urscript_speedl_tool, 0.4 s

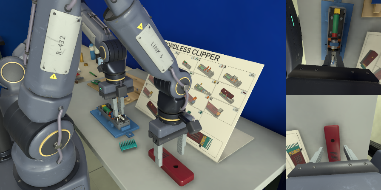R 63 428 490, 0 100 0, -83 0 -55, 68. L -99 408 702, 0 100 0, 82 0 57, 13. Base. Camera 469, -1 44 90, 100 3 0

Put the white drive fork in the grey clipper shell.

speedl(in_tool([0.000, 0.000, 0.000, 0.00, 0.00, 0.00]), a=5) # right
rq_move(98) # right
speedl(in_tool([-0.001, 0.000, 0.010, 0.00, 0.00, 0.00]), a=5) # left
rq_move(237) # left
set_base([0.000, 0.000, 0.000])
